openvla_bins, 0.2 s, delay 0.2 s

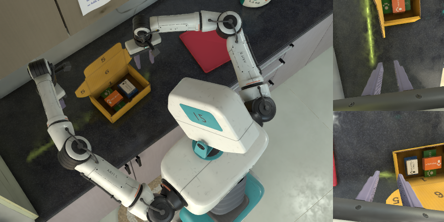R -87 -197 1679, 0 39 92, -90 40 -17, 49. L -406 -32 1566, 0 39 92, 69 66 -28, 30. Base. Camera 1619, 0 -39 -92

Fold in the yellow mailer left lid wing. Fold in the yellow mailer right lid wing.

126 110 129 128 149 181 85 137 120 134 128 128 128 59 128 128 128
